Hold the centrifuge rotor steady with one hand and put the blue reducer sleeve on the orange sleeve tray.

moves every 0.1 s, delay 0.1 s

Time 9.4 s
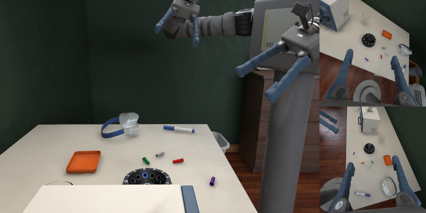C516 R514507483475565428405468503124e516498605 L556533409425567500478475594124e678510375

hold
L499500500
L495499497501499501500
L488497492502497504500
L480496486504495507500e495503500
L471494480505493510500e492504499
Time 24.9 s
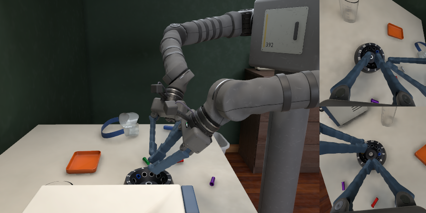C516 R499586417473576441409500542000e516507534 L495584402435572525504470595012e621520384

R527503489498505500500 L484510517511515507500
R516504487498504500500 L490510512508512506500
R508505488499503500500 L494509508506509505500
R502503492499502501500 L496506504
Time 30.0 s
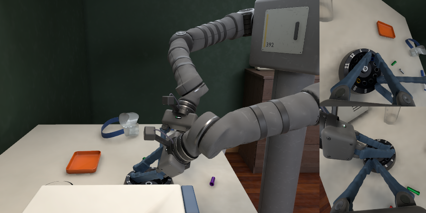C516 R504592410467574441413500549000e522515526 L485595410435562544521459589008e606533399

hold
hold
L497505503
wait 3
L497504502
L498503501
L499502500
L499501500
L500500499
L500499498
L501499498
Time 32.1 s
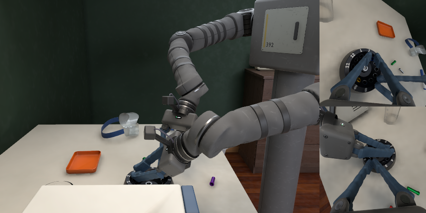C516 R504592410467574441413500549000e522514526 L485594410435562544522459589008e606532399

hold
L499502498
hold
hold
L500500498
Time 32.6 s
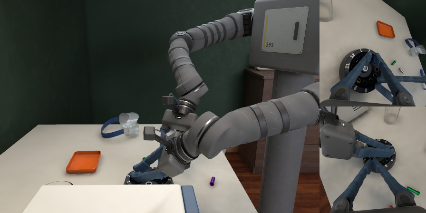C516 R504592410467574441413500549000e522514526 L485595410435562545522459589008e606532399

L501499497
L502498497
L502498496
L502498496
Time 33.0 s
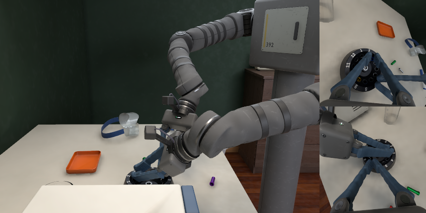C516 R504592410467574441413500549000e522514526 L486594410435562544522459589008e606532398

L502498496
L502497496
L502497496
L502497496
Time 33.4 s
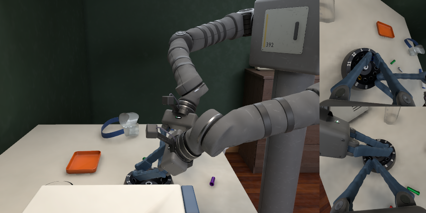C516 R504592410467574441413500549000e522514526 L487593409435562545522459589007e607532397

L502497496
L502497496
L502498497
L501499498
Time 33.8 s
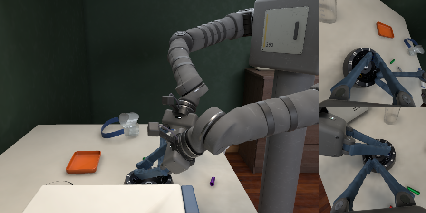C516 R504592410467574441413500549000e522514526 L488591408435562544522459589005e609531396

hold
hold
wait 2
L497504501500500500506
L496506503
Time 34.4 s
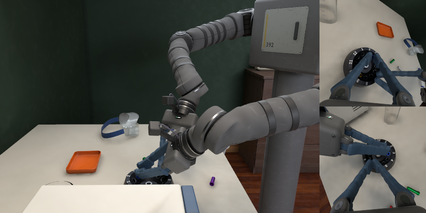C516 R504592410467574441413500549000e522514526 L488591408435562544522459589005e609531395

L495509504501500501500
L495509504
L496507502
hold
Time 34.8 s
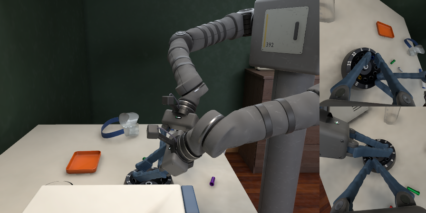C516 R504592410467574441413500549000e522514526 L487593409435561545522459588011e608532397

hold
hold
L498502499
L496506502500500499500
L492509505
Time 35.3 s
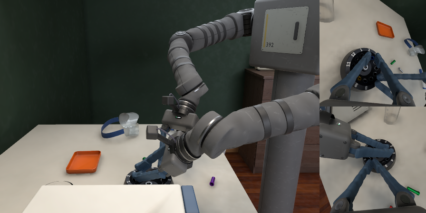C516 R504592410467574441413500549000e522514526 L486594410434561545522459588011e607532398

L492510506
L493509504
L493510505
L494508504500500499500
